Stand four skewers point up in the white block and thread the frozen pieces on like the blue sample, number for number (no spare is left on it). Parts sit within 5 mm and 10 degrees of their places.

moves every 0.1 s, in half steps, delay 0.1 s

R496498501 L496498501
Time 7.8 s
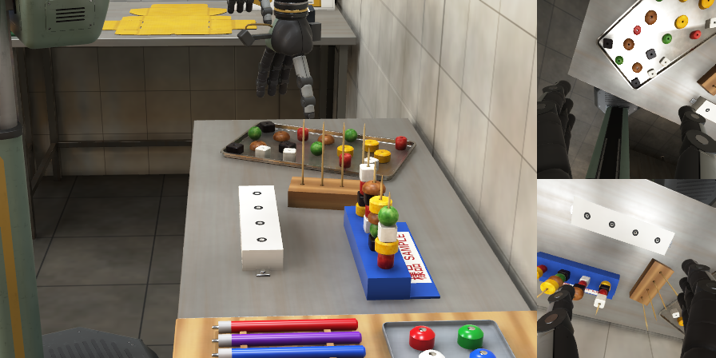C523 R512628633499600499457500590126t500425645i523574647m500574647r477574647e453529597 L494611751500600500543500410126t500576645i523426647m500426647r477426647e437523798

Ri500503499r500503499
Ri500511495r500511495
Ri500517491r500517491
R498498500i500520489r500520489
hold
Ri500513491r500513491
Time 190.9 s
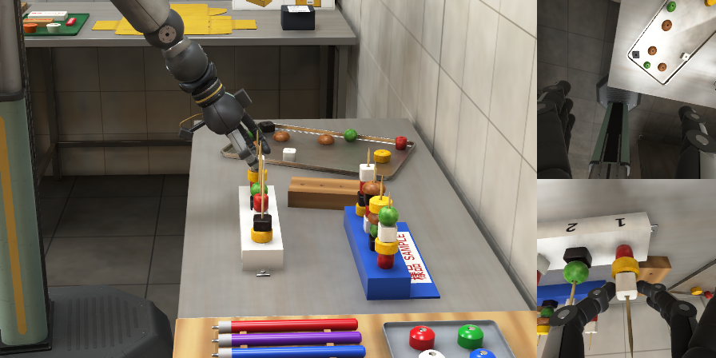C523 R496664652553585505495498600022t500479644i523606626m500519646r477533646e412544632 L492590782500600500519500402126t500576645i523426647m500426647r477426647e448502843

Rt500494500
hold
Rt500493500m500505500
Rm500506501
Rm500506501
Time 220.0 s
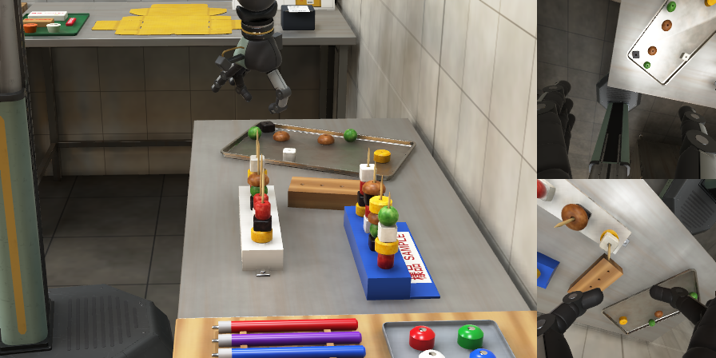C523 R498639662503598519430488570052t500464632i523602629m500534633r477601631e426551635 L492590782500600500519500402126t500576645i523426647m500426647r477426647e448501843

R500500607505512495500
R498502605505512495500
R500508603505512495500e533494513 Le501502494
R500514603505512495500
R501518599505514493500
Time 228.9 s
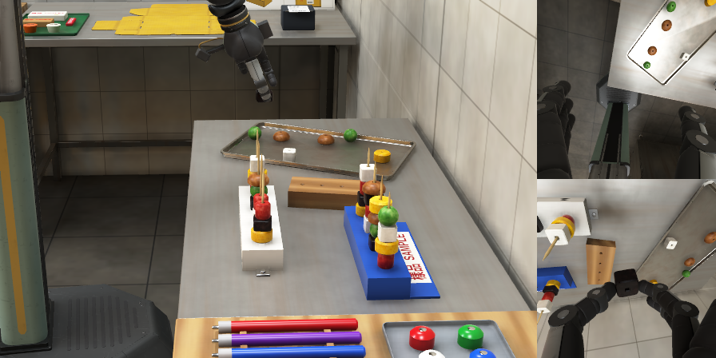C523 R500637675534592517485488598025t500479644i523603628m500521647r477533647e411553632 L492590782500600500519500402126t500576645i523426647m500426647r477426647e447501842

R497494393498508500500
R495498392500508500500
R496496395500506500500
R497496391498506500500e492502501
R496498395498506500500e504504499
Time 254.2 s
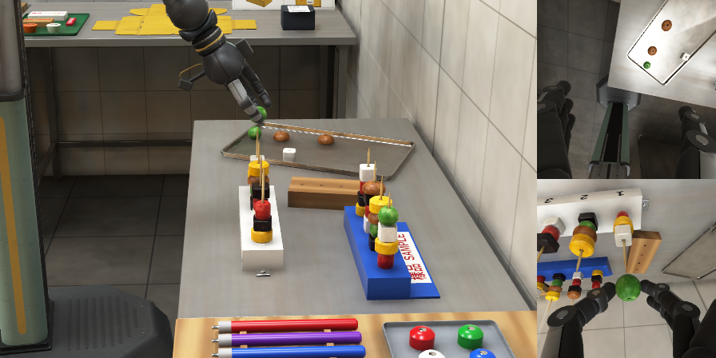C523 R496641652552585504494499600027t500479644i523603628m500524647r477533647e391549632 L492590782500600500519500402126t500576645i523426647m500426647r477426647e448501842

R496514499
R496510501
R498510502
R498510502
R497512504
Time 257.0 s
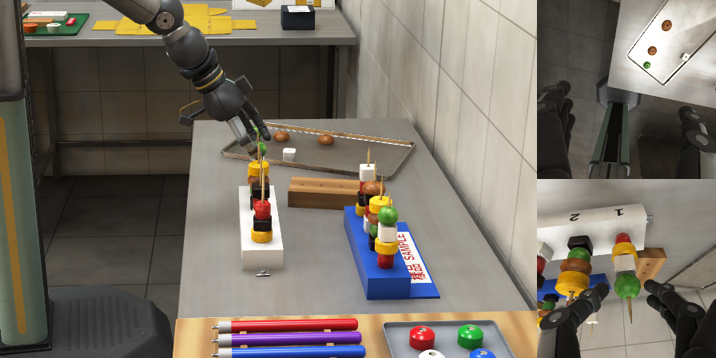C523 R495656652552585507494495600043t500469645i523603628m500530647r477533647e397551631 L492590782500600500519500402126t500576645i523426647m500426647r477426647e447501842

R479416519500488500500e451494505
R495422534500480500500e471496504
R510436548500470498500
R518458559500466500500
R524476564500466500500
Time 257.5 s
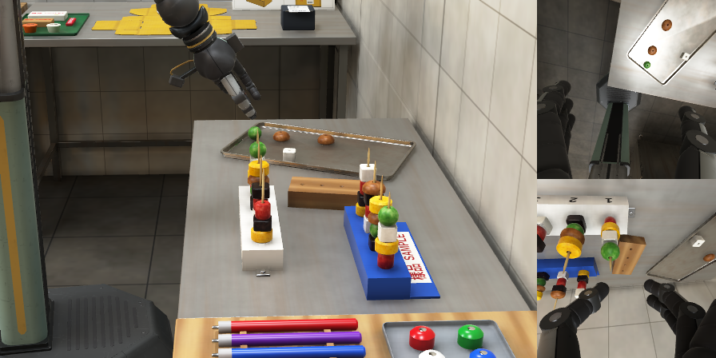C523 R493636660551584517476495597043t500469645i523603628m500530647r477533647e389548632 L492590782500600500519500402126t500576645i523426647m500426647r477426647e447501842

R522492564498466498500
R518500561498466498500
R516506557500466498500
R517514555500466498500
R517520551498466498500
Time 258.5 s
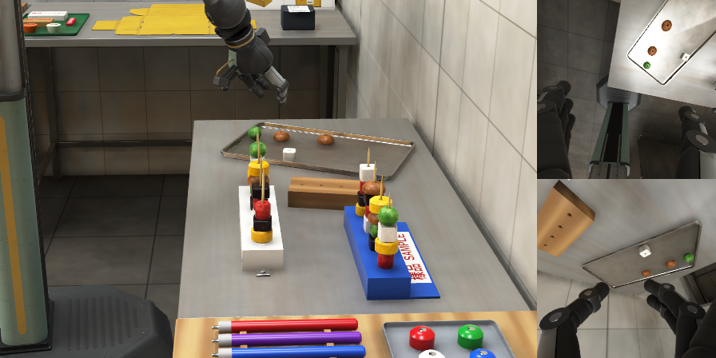C523 R503643688534584542425497566043t500469645i523603628m500530647r477533647e414552632 L492590782500600500519500402126t500576645i523426647m500426647r477426647e447501842

R514536544498468498500
R516536545498468500500
R516538547498466500500
R517542551498466498500e574516532
R517546553498466498500e579516539
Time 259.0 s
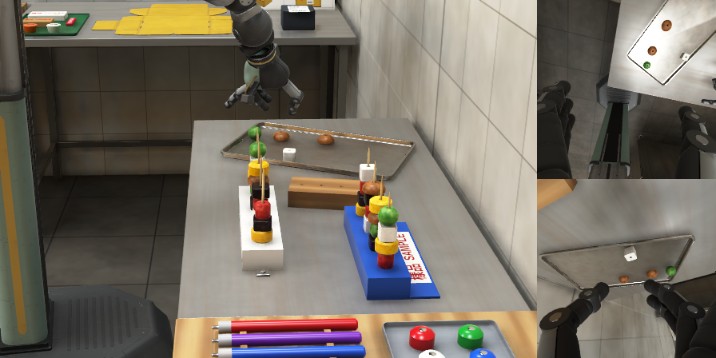C523 R508655701518584551406498535043t500469645i523603628m500530647r477533647e435557639 L492590782500600500519500402126t500576645i523426647m500426647r477426647e448501842

R520548559498466498500
R520554563498470500500
R520556563498476500500
R515552553500486498500
R509542536
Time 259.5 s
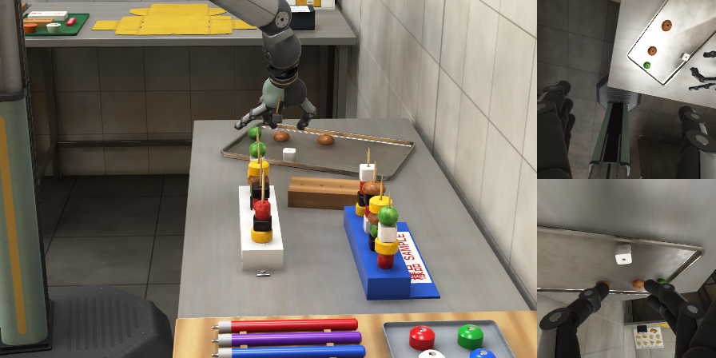C523 R513668716504585553400499510043t500469645i523603628m500530647r477533647e452563650 L492590782500600500519500402126t500576645i523426647m500426647r477426647e448501842

R502522516
R497504506
R498498502
hold
R500502502
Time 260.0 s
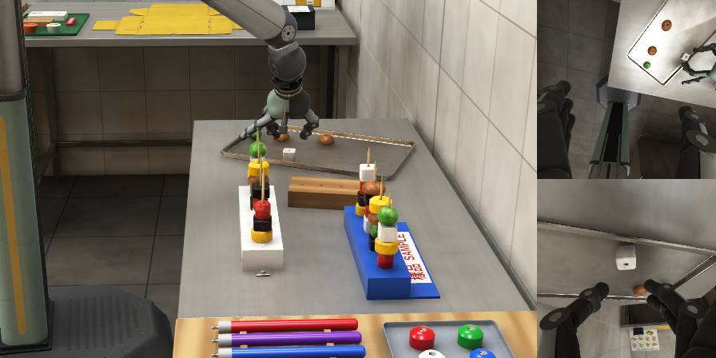C523 R514675720504584554400500508043t500469645i523603628m500530647r477533647e456567654 L492590782500600500519500402126t500576645i523426647m500426647r477426647e448501842

R498524502
R496546501500502500500
R494550501
R496542501
R498522502
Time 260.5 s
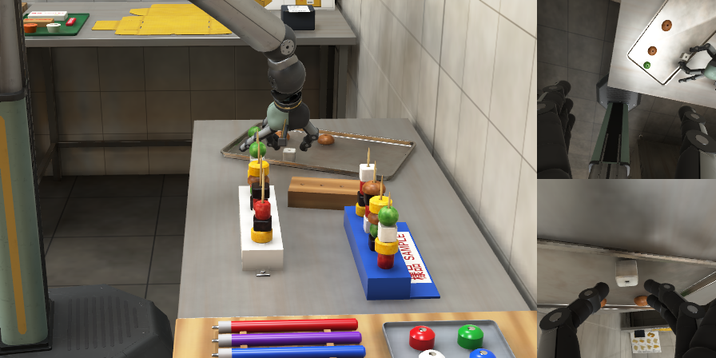C523 R514683720504584554400499509043t500469645i523603628m500530647r477533647e457571657 L492590782500600500519500402126t500576645i523426647m500426647r477426647e448501842

hold
R498498502
hold
Rt500506501m500495500
hold
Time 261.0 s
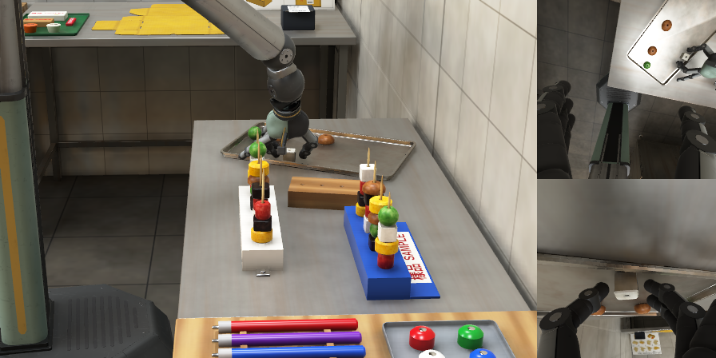C523 R514686721504584554400500509043t500469645i523603628m500530647r477533647e458573658 L492590782500600500519500402126t500576645i523426647m500426647r477426647e448501842

Rm500495500
Rt500507500m500495500
Rm500495500
Rm500495499
hold
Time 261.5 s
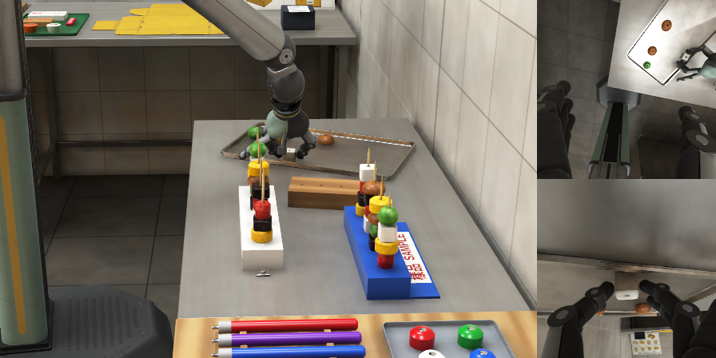C523 R514686721504584554400500509028t500477645i523603628m500523647r477533647e458573658 L492590782500600500519500402126t500576645i523426647m500426647r477426647e448501842

Rt500502499m500497499
Rt500503498m500496499
Rt500504498m500495499
Rt500505498
Rm500495499
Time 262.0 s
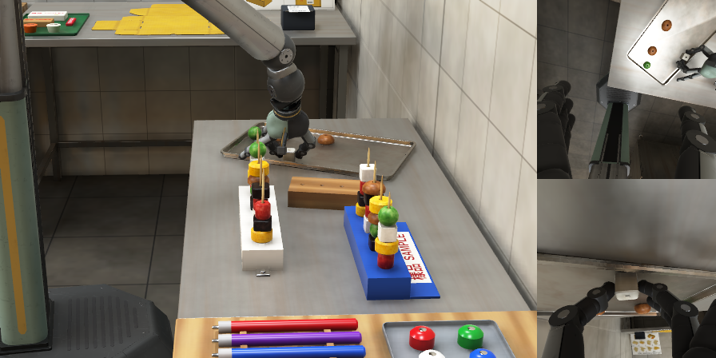C523 R514686720504584554400500509024t500479645i523603628m500521647r477533647e458573658 L492590782500600500519500402126t500576645i523426647m500426647r477426647e448501842

Rm500495499
R498494500
R498476500
R498454498
R496432485500504500500
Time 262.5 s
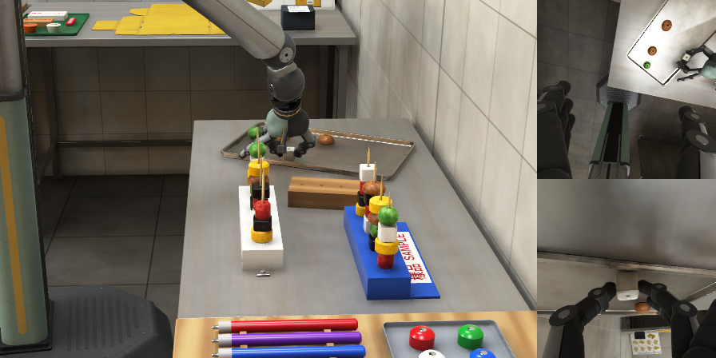C523 R514683720505584554400500509022t500480644i523603628m500520647r477533647e457571656 L492590782500600500519500402126t500576645i523426647m500426647r477426647e448501842

R492420469500510500500
R489418448500516500500
R487422436500522502500
R486426427500526502500
R486430425500528500500
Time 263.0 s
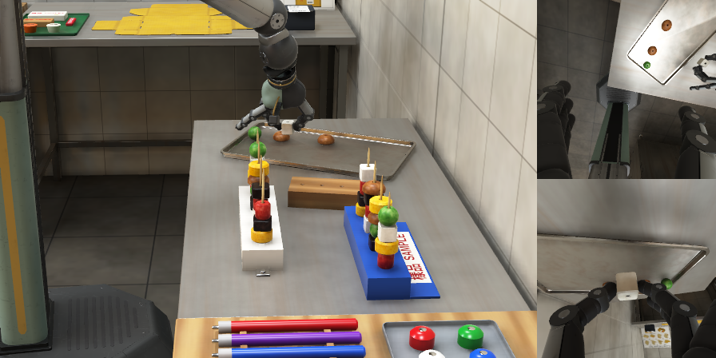C523 R512664710511584552402499521022t500480644i523603628m500520647r477533647e446562645 L492590782500600500519500402126t500576645i523426647m500426647r477426647e448501842

R486432425500530500500
R486432425500534500500
R486438427500534502500
R488444428502532500500
R486452423502534500500e438488483
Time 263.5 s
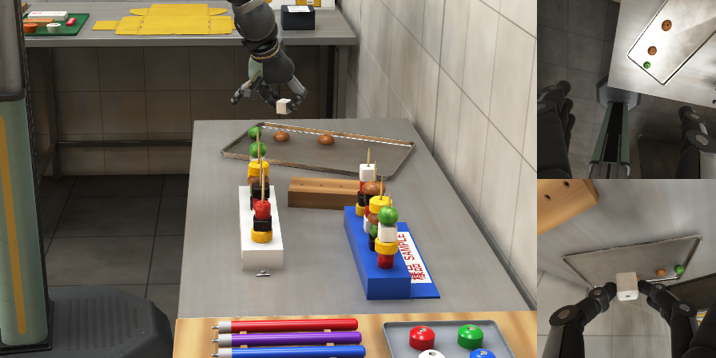C523 R510645687527585546414499551022t500480644i523603628m500520647r477533647e421552634 L492590782500600500519500402126t500576645i523426647m500426647r477426647e448501842

R485462421500534500500e439496488
R485470421500534500500
R485478417500534500500
R487488416500534502500
R487494416500534502500
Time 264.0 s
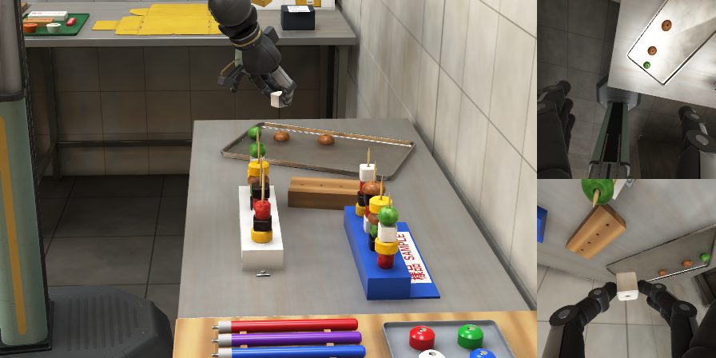C523 R507637666539584537433499574022t500480644i523603628m500520647r477533647e407551632 L492590782500600500519500402126t500576645i523426647m500426647r477426647e448501842

R486498413500534500500
R486498411498534500500
R486498411498532500500e478502501
R485496405500534500500e478506499
R483496403500534500500
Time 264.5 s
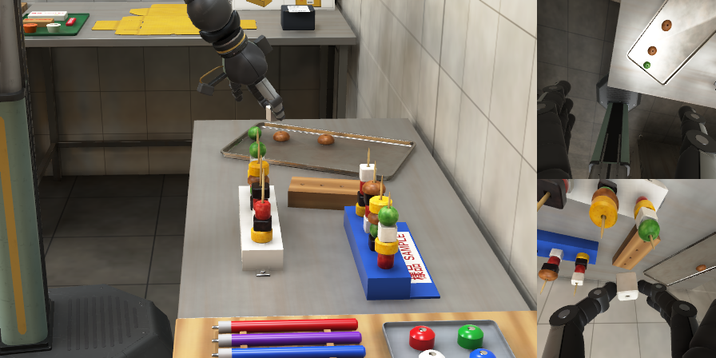C523 R504637639548585521462498592022t500480644i523603628m500520647r477533647e397550631 L492590782500600500519500402126t500576645i523426647m500426647r477426647e448501842

R485498401500532500500
R485498403500528500500
R485498403500526500500
R486500409498522500500
R487504419498516500500e514508498
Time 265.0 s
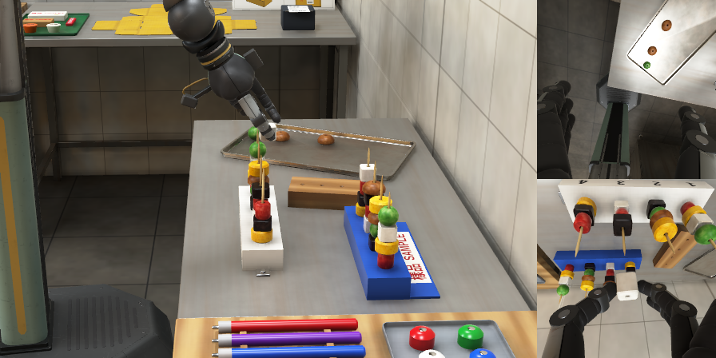C523 R501637615552585509486498599022t500480644i523603628m500520647r477533647e395549631 L492590782500600500519500402126t500576645i523426647m500426647r477426647e448501842

R491510446498510500500
R494516469
R496510487
R496502497
hold
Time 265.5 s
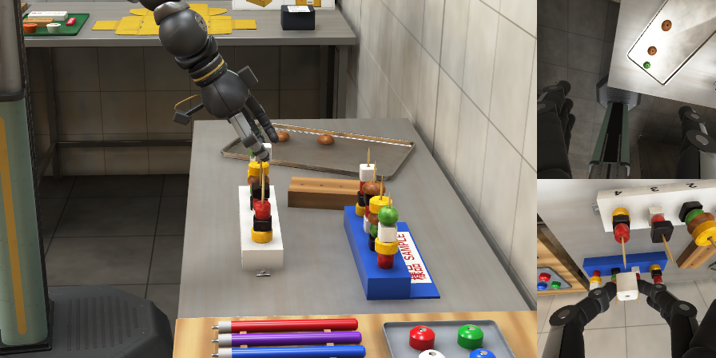C523 R499640600552585504495499600022t500480644i523603628m500520647r477533647e398550631 L492590782500600500519500402126t500576645i523426647m500426647r477426647e448501843

hold
hold
hold
R500506502504500501500
R500514500506500499500
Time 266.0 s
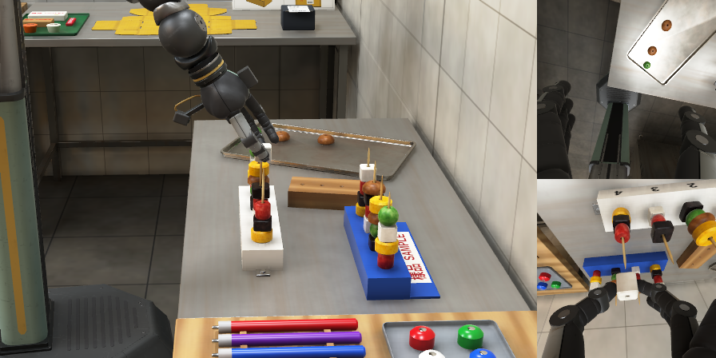C523 R499641601552585505495498600022t500480644i523603628m500520647r477533647e399551631 L492590782500600500519500402126t500576645i523426647m500426647r477426647e448501843

R500514500504500499500
R500510502
R497508504
R498508502
R496512501
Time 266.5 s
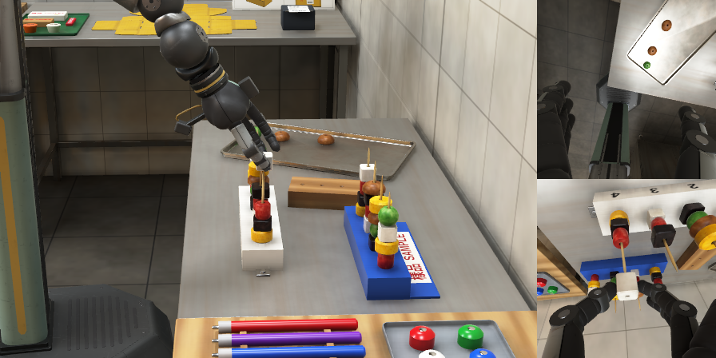C523 R500645601553585506495496600022t500480644i523603628m500520647r477533647e401551631 L492590782500600500519500402126t500576645i523426647m500426647r477426647e448501843

R494518499
R494528497
R494540497
R496546499
R496544501
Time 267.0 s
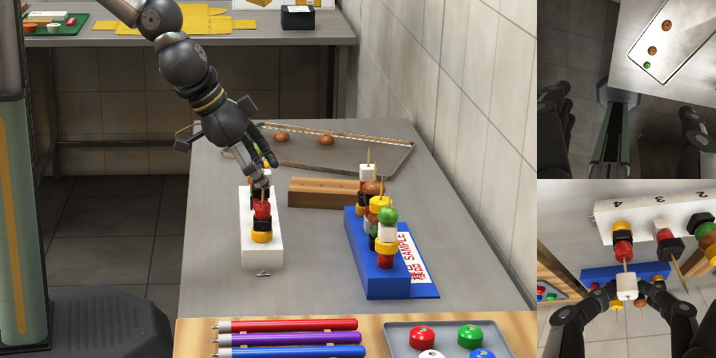C523 R499653600553585506495496600022t500480644i523603628m500520647r477533647e403552631 L492590782500600500519500402126t500576645i523426647m500426647r477426647e448501843

R495530503500500500500
R498514502
hold
R495500503
hold
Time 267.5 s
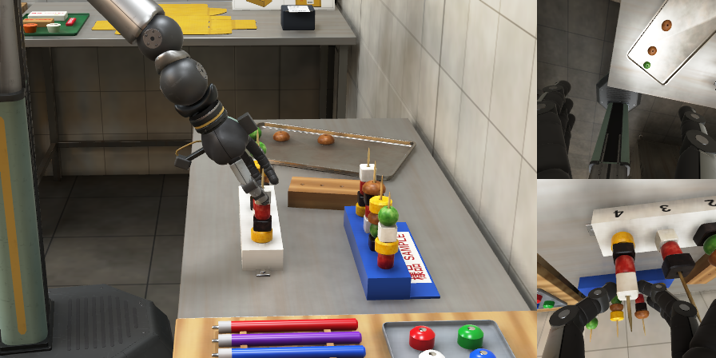C523 R499659600553585507495496600022t500480644i523603628m500520647r477533647e408554632 L492590782500600500519500402126t500576645i523426647m500426647r477426647e447501843

R498496502
hold
Rt500493500m500504500
hold
hold
Rt500492501m500504500
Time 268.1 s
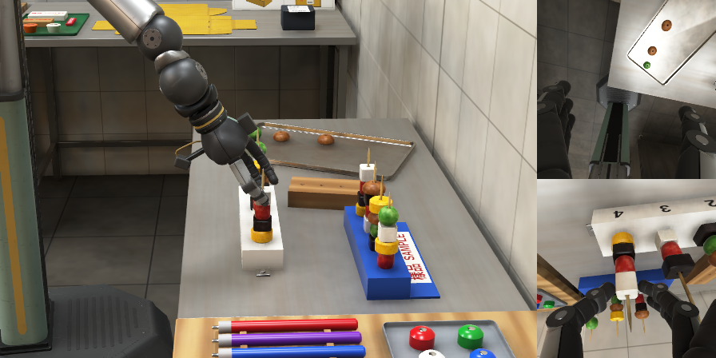C523 R499659600553585506495496600030t500475644i523603628m500523647r477533647e408554632 L492590782500600500519500402126t500576645i523426647m500426647r477426647e448501843

Rt500491501m500504500
Rt500491501m500504500
Rt500493500m500504500
Rm500504500
Rm500504500
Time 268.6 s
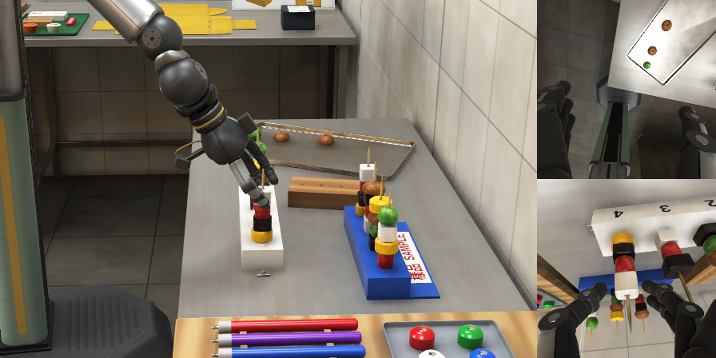C523 R499659600553585506495496600045t500466645i523603628m500528647r477533647e408554632 L492590782500600500519500402126t500576645i523426647m500426647r477426647e448501843

Rm500504500
Rm500504500
Rm500504500
hold
R494494501
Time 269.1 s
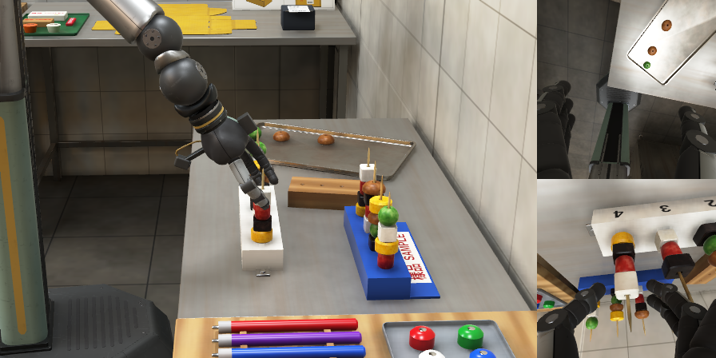C523 R499659600553585506495496600051t500465644i523603628m500533647r477533647e408554632 L492590782500600500519500402126t500576645i523426647m500426647r477426647e448501843

R484474500
R474450500
R472424512e444486498
R480410526500502502500e445486501
R498418544501502504500e468486500
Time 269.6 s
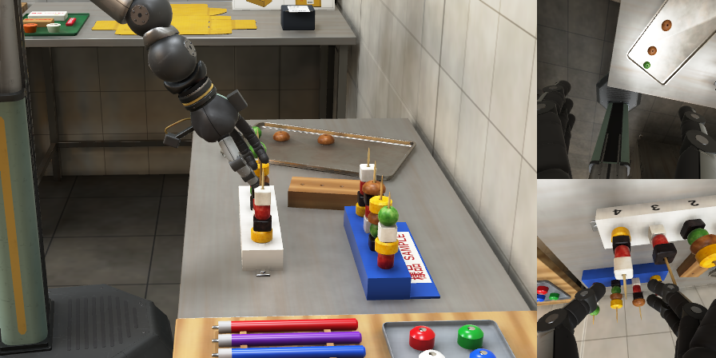C523 R494647601553585506495496600052t500465645i523603628m500534647r477533647e398551631 L492590782500600500519500402126t500576645i523426647m500426647r477426647e448501843

R514434562501502506500e486492498
R525456582501502506500
R529472597501502506500
R528486605499502508500
R528492607499504508500
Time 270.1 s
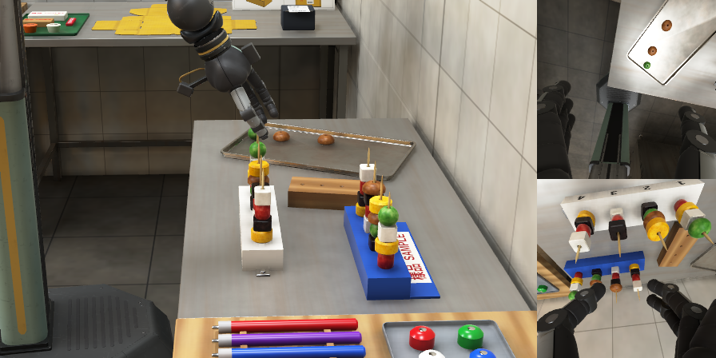C523 R500634624547588505498496600052t500465645i523603628m500534647r477533647e395549631 L492590782500600500519500402126t500576645i523426647m500426647r477426647e448501842

R528496607501504508500
R528498607501504508500
R530500605501504508500
R530504607501504508500
R528510605501504510500
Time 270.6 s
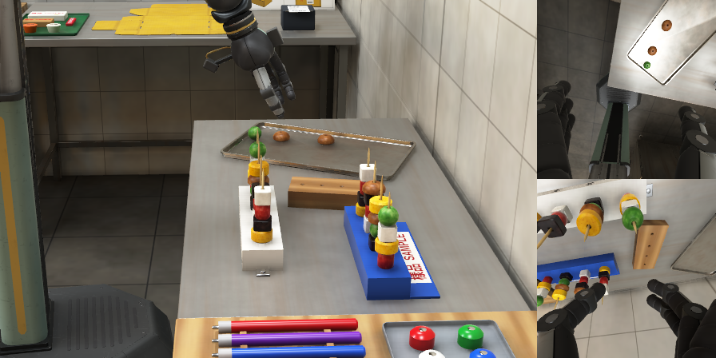C523 R508635653541591503503496600052t500465645i523603628m500534647r477533647e410550632 L492590782500600500519500402126t500576645i523426647m500426647r477426647e448501842

R526516604501504510500
R528524603501504510500
R528530603501502510500
R527534599501504510500e600514536
R525536598501504510500
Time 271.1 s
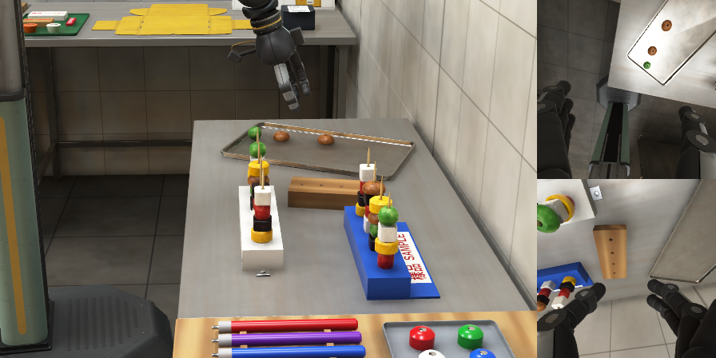C523 R515641677532595502506496600052t500465645i523603628m500534647r477533647e430553637 L492590782500600500519500402126t500576645i523426647m500426647r477426647e448501842

R527534599499504508500
R525538598499504510500
R527538599501504508500
R525538598501504508500
R525538598501504508500e582518582
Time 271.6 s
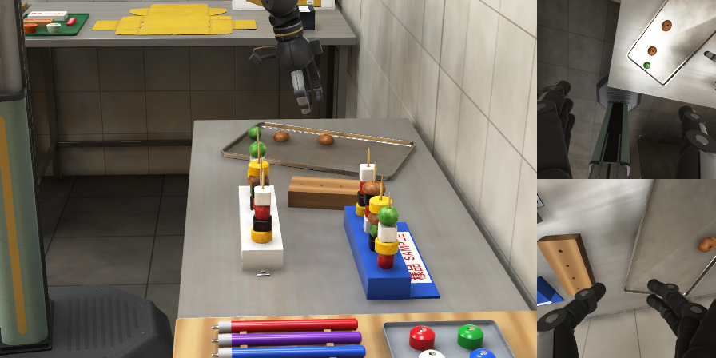C523 R523653704524597501511497599052t500465645i523603628m500534647r477533647e455558652 L492590782500600500519500402126t500576645i523426647m500426647r477426647e447501842

R527536597501504508500
R527536597499502508500
R525538598499502506500
R525536598499502504500
R523536594499502504500
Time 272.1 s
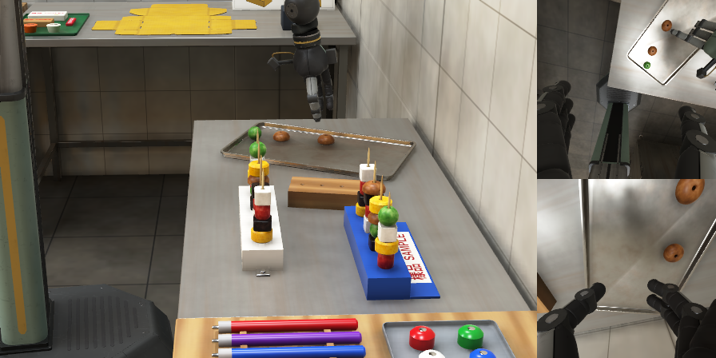C523 R532665733516599499514498599052t500465645i523603628m500534647r477533647e476566681 L492590782500600500519500402126t500576645i523426647m500426647r477426647e447501842

R524536592501502504500
R521538586501502504500
R515534565
R508530544
R503516521
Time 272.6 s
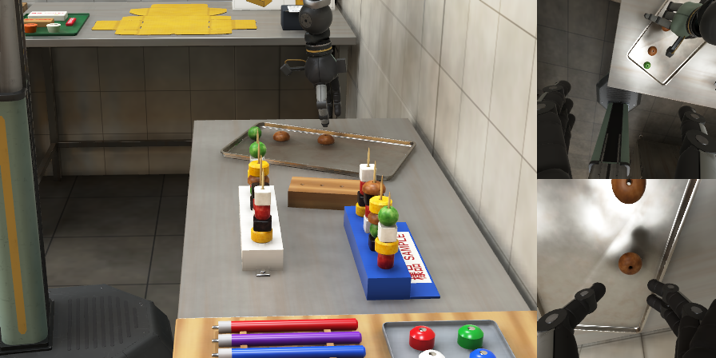C523 R537675752513599499515499599052t500465645i523603628m500534647r477533647e482573703 L492590783500600500519500402126t500576645i523426647m500426647r477426647e447501842

hold
hold
hold
R498518500t500491498i500499501m500508497r500528501
R498538498t500495494m500505493r500570482
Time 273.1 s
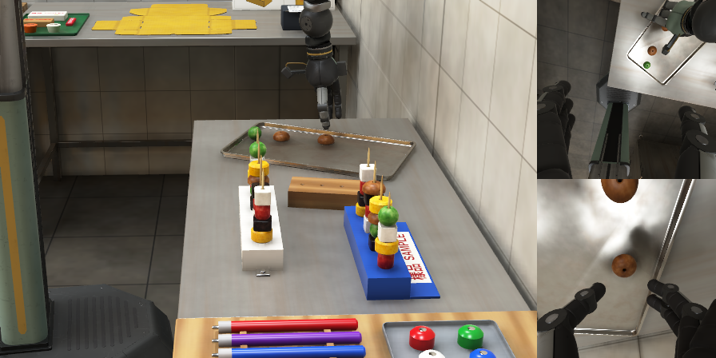C523 R537676753513599500515498599052t500465645i523603628m500534647r477533647e482574704 L492590782500600500519500402126t500576645i523426647m500426647r477426647e447501842

R498552500t500500489m500500488
R500550500t500502492m500500493
R496544499t500503493m500497494
R498528502498500498500t500501496m500498496
R496514499
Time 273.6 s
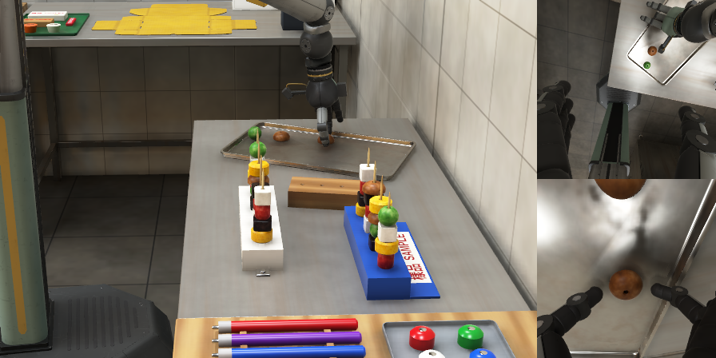C523 R537689752513599499515499599053t500464634i523602629m500535635r477602629e480581709 L492590782500600500519500402126t500576645i523426647m500426647r477426647e447501842

Rt500500498
R498500502t500500503m500497499r500499501
Rt500504503i500497503m500491497r500495504e503498510
Rt500508501i500494505m500485495r500494505
Rt500500498i500501500m500503500r500501499
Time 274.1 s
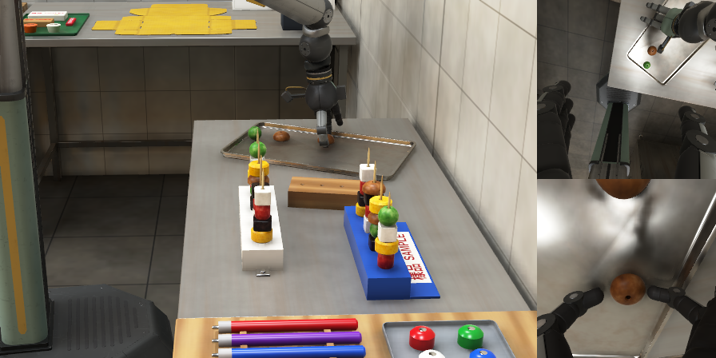C523 R537690752514599498515499599046t500465633i523601630m500529632r477600631e481581709 L492590782500600500519500402126t500576645i523426647m500426647r477426647e447501842

hold
Rt500497497m500499501
Rt500502497
Rt500506498m500491498
Rt500510499m500495499
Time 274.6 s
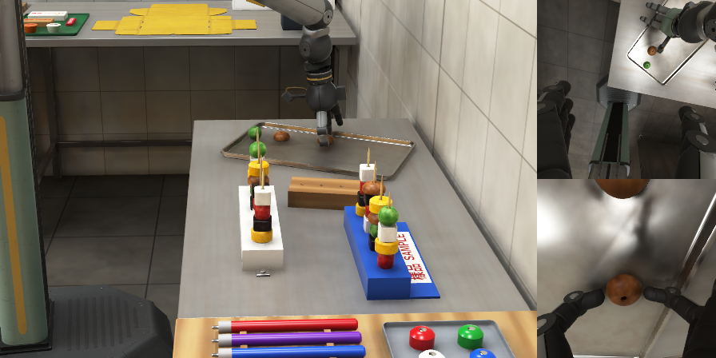C523 R537690753514599499515499599041t500467629i523602629m500525632r477602629e481581709 L492590782500600500519500402126t500576645i523426647m500426647r477426647e447501842

Rt500499500m500497498
Rt500502499i500497502m500492497r500497502
Ri500495504m500491497r500494505
Ri500494505m500493498r500494505
Rt500504499i500494505m500494499r500495504
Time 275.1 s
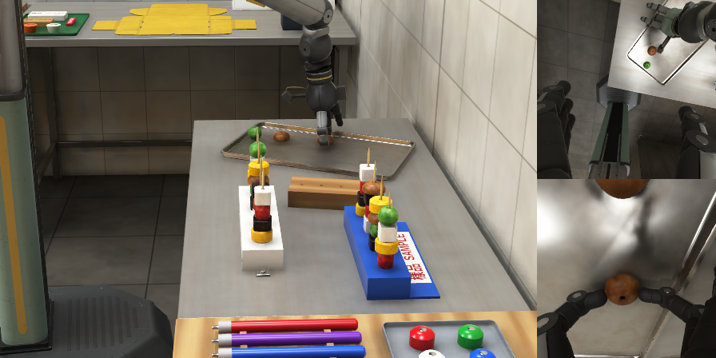C523 R537690753514599499515499599033t500469629i523599632m500520630r477599632e481581709 L492590782500600500519500402126t500576645i523426647m500426647r477426647e447501842

Rt500506498i500494505m500493498r500494505
Ri500493505m500492498r500493505
Rt500507498i500493504m500491497r500493504
R496482499t500507498i500493504r500493504
R496460497i500493504r500493504
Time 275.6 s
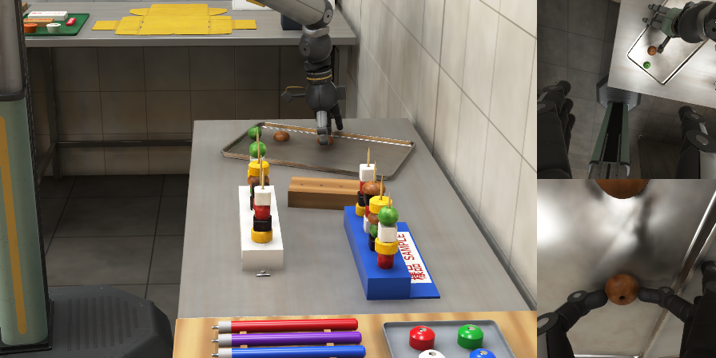C523 R537690752514599499515499599032t500470629i523589639m500520631r477589639e481581709 L492590782500600500519500402126t500576645i523426647m500426647r477426647e447501842

R492440483500498500500i500493504r500493504
R485428462500494500500i500493504r500493504
R478432438500490500500t500505498i500494503r500493503
R474442422500486500500i500495502m500492497e484460413
R472452411500482502500e476460412
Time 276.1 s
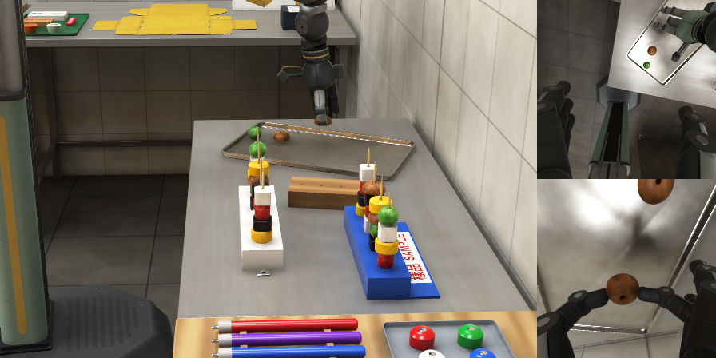C523 R533673740514599500508499600031t500471629i523580644m500520631r477579644e479570689 L492590782500600500519500402126t500576645i523426647m500426647r477426647e447501842

R470456407500480502500t500504498i500499500m500493497e469462413
R470460409500480502500i500502499r500502500
R470458407500478500500i500503499m500494497r500503499
R470458407500476500500i500504498r500504498
R470460407500476500500i500504498r500504498
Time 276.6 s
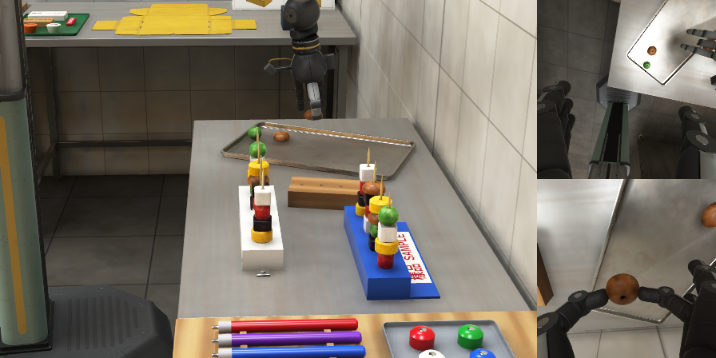C523 R526662714513599503488499599031t500471629i523581644m500520631r477581644e468561665 L492590782500600500519500402126t500576645i523426647m500426647r477426647e447501842

R470458407500474500500t500503499i500504498r500504498
R470460409500474502500i500504498r500504498
R472458407498474502500
R470458407498474500500
R470458407500472500500
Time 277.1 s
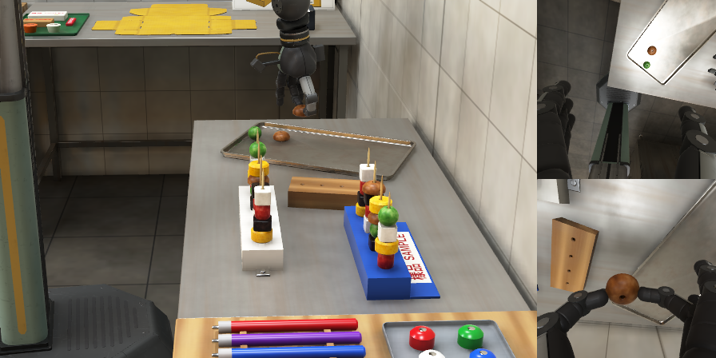C523 R520652691512599506466498594031t500471629i523585641m500520631r477585641e455556651 L492590782500600500519500402126t500576645i523426647m500426647r477426647e447501842

R470460407500472502500
R472462409500474500500
R470464407498474500500
R469468405498476500500
R471474405500476500500
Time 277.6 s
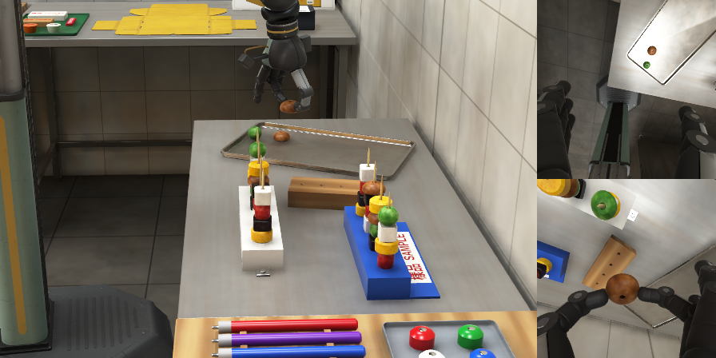C523 R512642666510599509444498583031t500471629i523585641m500520631r477585641e438552640 L492590782500600500519500402126t500576645i523426647m500426647r477426647e447501842

R469482403500476502500
R469488401498478502500
R469492403498480500500
R467496401498482500500
R469498405498484500500
